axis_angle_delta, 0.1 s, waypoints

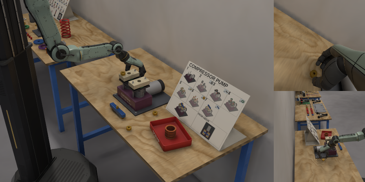R 439 406 51, 0 0 -100, 78 62 0, 39, tips 19 27 149, 31 85 150, 8 85 150, -13 48 79. Base. Camera 1029 -1315 1103, -27 80 -54, 95 31 -1

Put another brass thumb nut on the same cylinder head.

position: -0.1 0.0 -0.9; rotation: -0.07 -0.94 -0.34 0.1; gripper: 3.9; thumb: 0.0 -0.1 0.0; index: 0.0 0.1 0.1; ring: 0.0 0.0 0.0
base: -0.1 0.0 0.0
